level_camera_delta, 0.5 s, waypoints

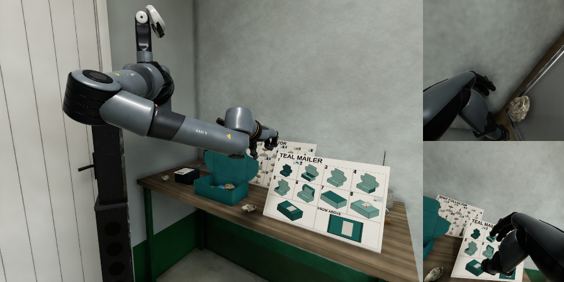R 175 167 740, 17 85 50, 77 -43 47, 50, tips 17 14 124, 27 80 125, 6 80 124, -13 41 67. L -22 397 1693, -13 95 27, -70 11 -71, 80, tips 16 2 123, 28 -95 125, 6 -95 124, -13 -40 67. Base. Camera 501, 0 18 98, 100 1 0

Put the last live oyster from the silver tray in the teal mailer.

R500500500t500500500i500500500m500500500r500500500 L507541503495496496496t500496500i500503500m500503500r500500500 B500500500
